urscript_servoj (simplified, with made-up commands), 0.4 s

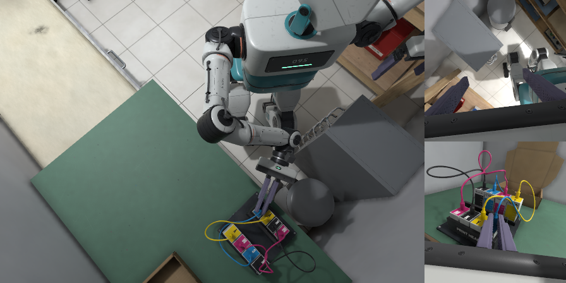R joints 107 13 -126 110 -144 104 133, 584 -170 77, 84 -48 -25, -49 -87 0, 10. L joints 23 132 20 123 -31 99 -143, 226 297 245, 0 0 -100, 0 -100 0, 128. Torso joints 231. Base. Camera 582 -334 1038, -25 3 -97, 13 99 0
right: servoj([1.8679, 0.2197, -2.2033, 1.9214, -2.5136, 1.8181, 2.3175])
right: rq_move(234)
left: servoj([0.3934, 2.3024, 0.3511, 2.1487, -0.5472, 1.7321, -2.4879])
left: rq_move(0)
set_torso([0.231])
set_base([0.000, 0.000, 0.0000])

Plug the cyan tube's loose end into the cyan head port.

right: servoj([1.8673, 0.2200, -2.2055, 1.9229, -2.5210, 1.8206, 2.3224])
right: rq_move(204)
left: servoj([0.3932, 2.3015, 0.3499, 2.1516, -0.5487, 1.7297, -2.4869])
set_base([0.000, 0.000, -0.0004])
